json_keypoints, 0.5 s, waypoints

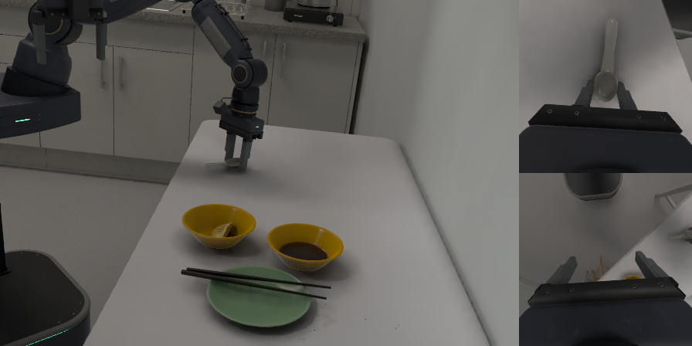R 440 72 1049, 0 0 -100, 0 100 0, 110. L 491 470 768, 0 -10 -100, -100 -6 0, 42. Camera 1522 -414 1308, -67 63 -38, 65 75 9
{"right": {"points": [440.2, 72.4, 1169.2, 440.0, 7.1, 1049.3, 439.9, 137.1, 1049.1]}, "left": {"points": [490.9, 481.6, 887.8, 460.3, 468.4, 768.4, 522.5, 471.9, 768.3]}}

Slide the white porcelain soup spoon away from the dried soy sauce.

{"right": {"points": [440.2, 72.3, 1169.2, 440.1, 7.1, 1049.3, 440.0, 137.1, 1049.2]}, "left": {"points": [491.2, 481.2, 885.8, 451.5, 467.3, 766.5, 531.6, 472.0, 766.2]}}
